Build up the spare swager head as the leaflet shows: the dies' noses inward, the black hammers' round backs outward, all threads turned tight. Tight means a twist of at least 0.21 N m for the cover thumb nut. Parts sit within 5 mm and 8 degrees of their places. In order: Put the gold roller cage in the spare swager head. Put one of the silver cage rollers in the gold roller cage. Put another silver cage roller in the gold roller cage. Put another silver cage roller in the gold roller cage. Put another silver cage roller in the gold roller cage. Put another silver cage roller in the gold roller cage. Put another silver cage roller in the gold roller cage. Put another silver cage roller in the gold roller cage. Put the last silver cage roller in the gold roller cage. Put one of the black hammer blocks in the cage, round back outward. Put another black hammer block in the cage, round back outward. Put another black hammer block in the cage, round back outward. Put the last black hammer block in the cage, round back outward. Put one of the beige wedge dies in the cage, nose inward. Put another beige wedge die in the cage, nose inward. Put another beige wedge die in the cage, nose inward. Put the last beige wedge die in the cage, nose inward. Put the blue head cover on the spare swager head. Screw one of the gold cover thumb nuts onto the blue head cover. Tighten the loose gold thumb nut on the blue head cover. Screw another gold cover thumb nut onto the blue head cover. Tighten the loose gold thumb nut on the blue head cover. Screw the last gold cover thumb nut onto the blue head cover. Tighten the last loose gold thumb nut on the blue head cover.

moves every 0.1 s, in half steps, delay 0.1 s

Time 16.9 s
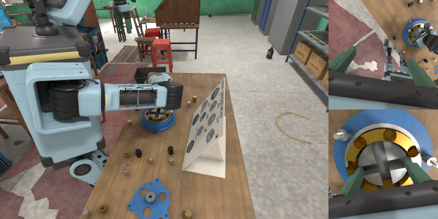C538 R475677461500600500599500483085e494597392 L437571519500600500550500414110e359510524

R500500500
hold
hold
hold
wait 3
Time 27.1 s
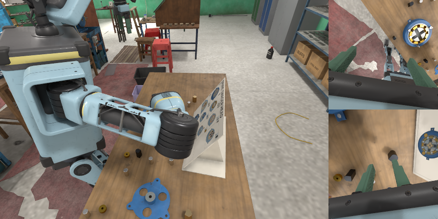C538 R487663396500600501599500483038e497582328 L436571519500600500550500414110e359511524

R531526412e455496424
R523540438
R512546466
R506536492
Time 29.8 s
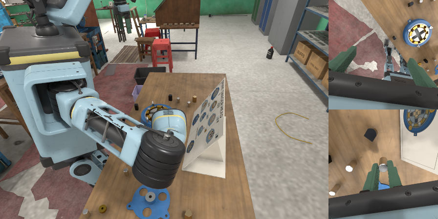C538 R492666379500600500599500483019e487580309 L436571518500600500550500414110e359510524

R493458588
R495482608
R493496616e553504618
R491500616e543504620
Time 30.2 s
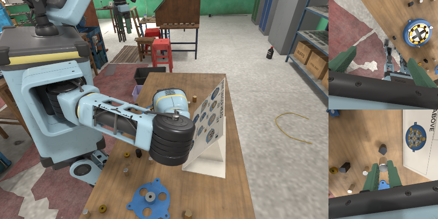C538 R491656397500600500599500483019e496579324 L437571519500600500550500414110e359510524

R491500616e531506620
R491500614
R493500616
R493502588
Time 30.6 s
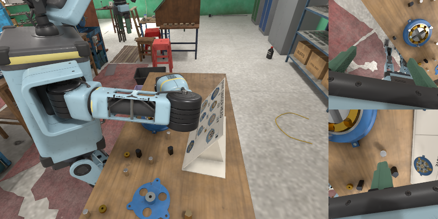C538 R490656422500600499599500483000e503580350 L436571519500600501550500414110e359510523

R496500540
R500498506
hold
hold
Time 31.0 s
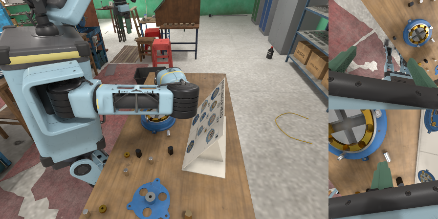C538 R489656434500600499599500483000e504581362 L436571519500600500550500414110e359510524

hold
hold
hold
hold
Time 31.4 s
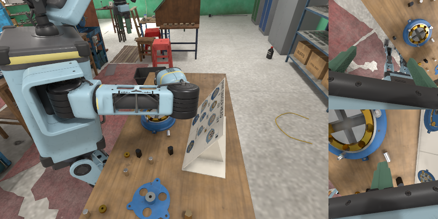C538 R489656434500600500599500483000e504581361 L436571519500600500550500414110e359510524

hold
hold
R502516494516496498538
R504536488532490496500
R504558476546484496500
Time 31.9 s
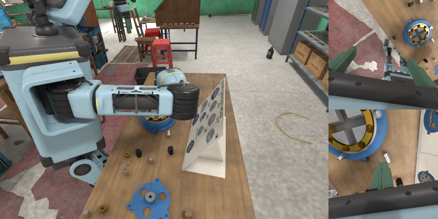C538 R489657433501600504599500485006e504582358 L436571519500600500550500414110e359510524

R504570470558482495521
R502576474562480497500
R500576482560480499500
R500570492546486500500
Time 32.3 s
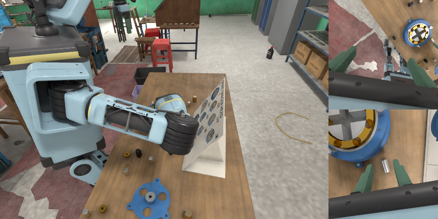C538 R490671428501591542600500498042e498593335 L437571518500600500550500414110e359510524

R498562498528492500500e484530484
R500544502514496500500e494518502
R500524500506498500500e498512504
R500510500e498506502
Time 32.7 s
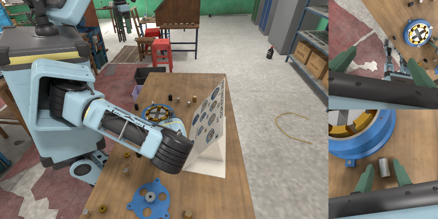C538 R490684427497578562600500505042e493600329 L436571519500600500550500414110e359510524

R500504500500500500460e500502502
R502500500500500500460
R500502500500500502464
hold
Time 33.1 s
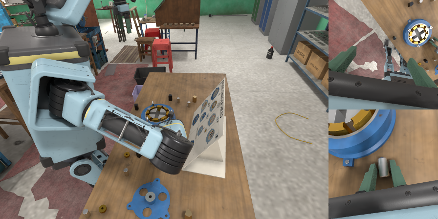C538 R490686427497578563600500506022e493600329 L436571518500600500550500414110e359510524

hold
hold
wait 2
R498480498
R498460498494498498500
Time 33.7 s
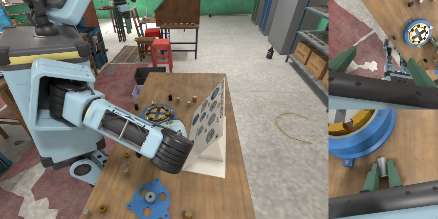C538 R490685427496578563600500506019e494600329 L436571519500600500550500414110e359510524

R494450494476492496500
R482452488456482494500
R462464486444478492500
R446482482442478491500
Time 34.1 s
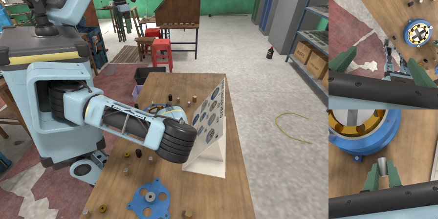C538 R487675425494589544599499514019e497592332 L436571518500600501550500414110e359510524

R438494481442478489500
R438500481444478484500e519486620
R438500481444478482500e511488634
R440498481444478480500
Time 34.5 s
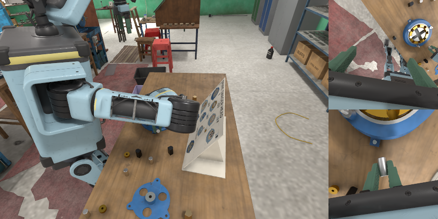C538 R474674421500600503595499531019e502588353 L436571518500600501550500414110e359510524

R440498483446478478500
R442496485448480476500
R440496485448478472500
R442496487450478470500
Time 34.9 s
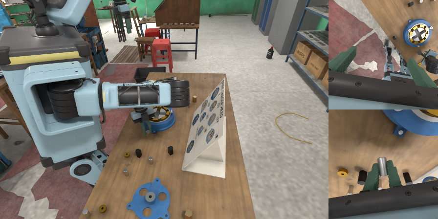C538 R461673418518592465589500545019e499589382 L437571519500600501550500414110e359510524

R448506488450478470500
R458520490454480470500
R474538494468486476500
R490548496482490486500
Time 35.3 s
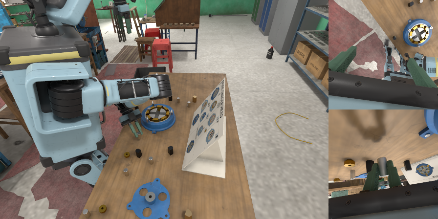C538 R451676415543568441581500559019e484598409 L436571519500600500550500414110e359510524

R500540498492494494500
R500522500
R500508500
R500502500500500500523
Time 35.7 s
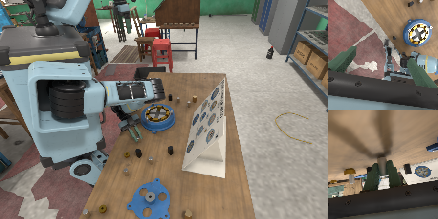C538 R451683415548563439579500562019e476605413 L437571519500600500550500414110e359510524

hold
hold
hold
hold
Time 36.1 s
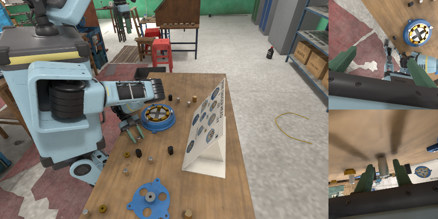C538 R451683415548562438579500562042e476605413 L436571519500600500550500414110e359510524

R500490500
R500480500
R500476500
R500478500
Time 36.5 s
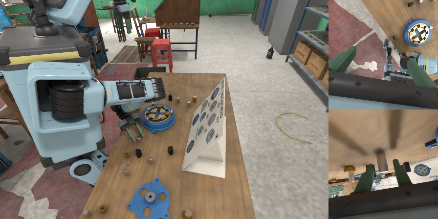C538 R451681415548563439579500562042e477604413 L436571519500600500550500414110e359510524

R500478500502500502500
R500478502508500506500
R498482504524500520500
R496486506542502534500
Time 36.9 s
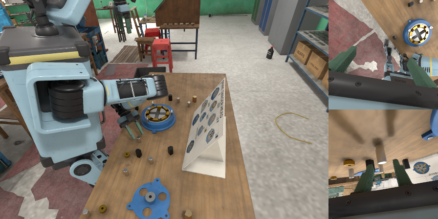C538 R451676415546567442579500562042e480600412 L436571519500600500550500414110e359510524

R494488506550502540500
R496488506550500542500
R498492502550500542500
R502496498550500540500
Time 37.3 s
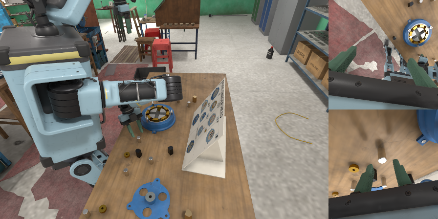C538 R450673417521594472579500561042e494592395 L437571519500600500550500414110e359510524

R506502494540500532500
R508506492528500522500
R504506494516500512500
Re502494484
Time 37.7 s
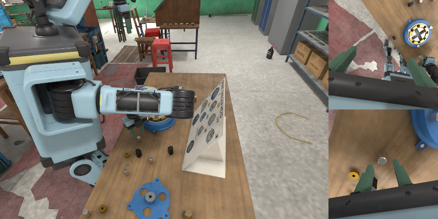C538 R451674415501600499579500561042e502590369 L437571518500600500550500414110e359510524

hold
hold
R500500500498468500496
R498500500498438500500
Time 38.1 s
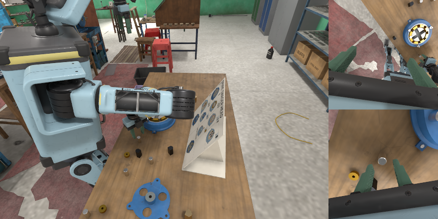C538 R451674415500600500577500563040e502589367 L436571519500600500550500414110e359510524

R498500500500430500500
R498500500500438500500
R500500500500464500500
R500500500500488500500
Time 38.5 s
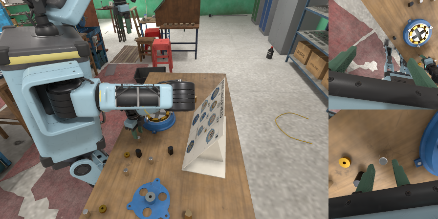C538 R450674416500600500539500592038e503585371 L436571519500600500550500414110e359510524

R500500502
R498500502
hold
hold
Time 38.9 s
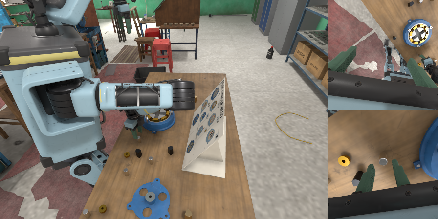C538 R450674416500600500538500593038e502585371 L436571519500600500550500414110e359510524

hold
R498520500e498508508
R498536500
R500532500
R500518502
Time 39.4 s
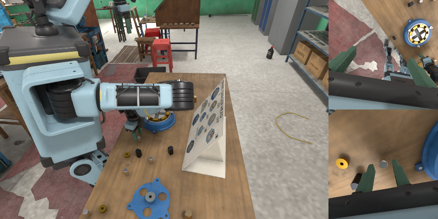C538 R450678416500600500538500593038e502587373 L436571519500600500550500414110e359510524

hold
hold
R500500500500500500462
hold
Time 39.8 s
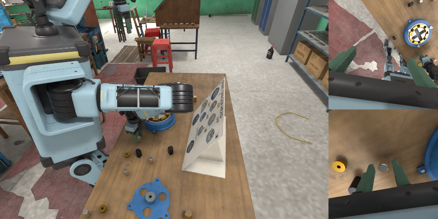C538 R450680416500600500538500593038e502588373 L436571519500600500550500414110e359510524

hold
hold
hold
hold
R500482498
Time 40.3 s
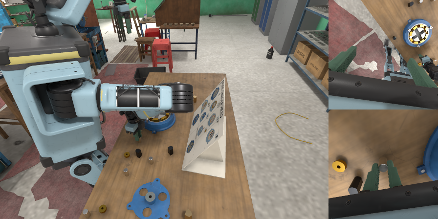C538 R450680416500600500538500593019e502588373 L436571519500600500550500414110e359510524

R500460498
R500432500
R502408502498498500500e508430494
R506398508498494500500e506418496
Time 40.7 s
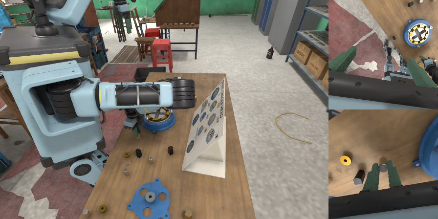C538 R450669416500600500538500593019e503583372 L436571519500600500550500414110e359510524

R510404518498488500500e502422498
R524434548500480500500e496442514
R539466582500470500500
R547488598500466500500
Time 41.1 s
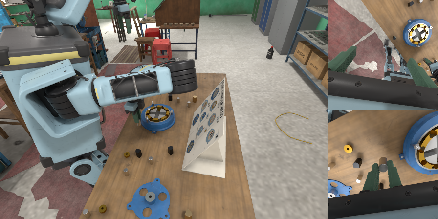C538 R454652423501600500527500596019e503567372 L436571518500600500550500414110e359510524

R549500598500466500500
R545516592500466500500
R539534582502466500500
R524552550502470500500
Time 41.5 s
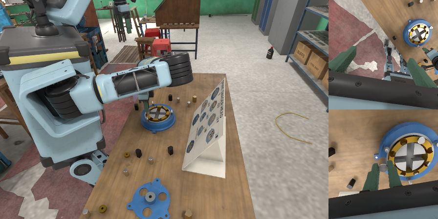C538 R464653444500600499501501600019e501567383 L436571519500600500550500414110e359510524

R510560518502476498500
R502548502502486498500
R500528498e498510508
Re498500504
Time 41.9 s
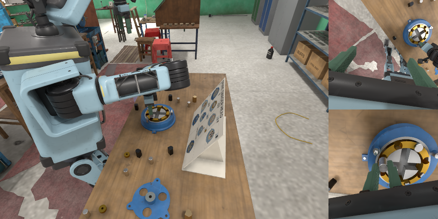C538 R467664448501600500487500599019e499574388 L437571519500600500550500414110e359510524

R498504500
hold
hold
hold
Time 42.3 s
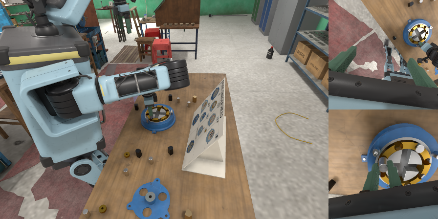C538 R466665448501600500487500599019e499574389 L436571519500600500550500414110e359510524

R500500500500500502500
R500504500500500504500
R500508500
R500510500
